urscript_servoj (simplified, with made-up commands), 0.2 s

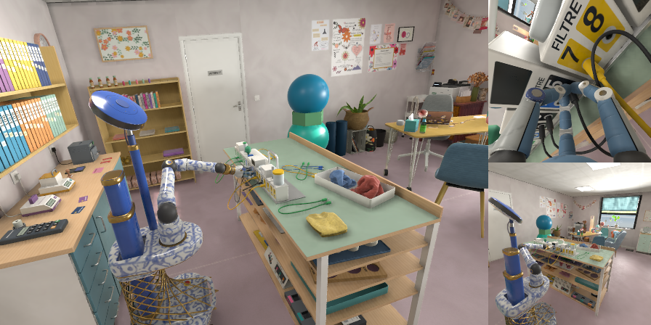R joints -90 59 -81 104 -62 -15 -61, 645 302 911, 92 9 -38, -37 -4 -93, 2, tips 0 -5 144, 8 4 145, -11 -4 145. Torso joints 343. Base. Camera 234 -1347 1660, 20 91 -36, 97 -24 -8
servoj([-1.5743, 1.0383, -1.4211, 1.8188, -1.0770, -0.2596, -1.0676])
rq_move(252)
set_thumb([0.000, -0.005, 0.144])
set_index([0.008, 0.004, 0.145])
set_middle([-0.011, -0.004, 0.145])
set_torso([0.343])
set_base([0.000, 0.000, 0.0000])

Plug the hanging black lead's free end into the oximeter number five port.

servoj([-1.5716, 1.0418, -1.4173, 1.8155, -1.0762, -0.2593, -1.0664])
rq_move(255)
set_thumb([0.000, -0.004, 0.144])
set_index([0.002, 0.001, 0.143])
set_middle([-0.001, 0.001, 0.143])
set_base([0.000, 0.000, 0.0001])
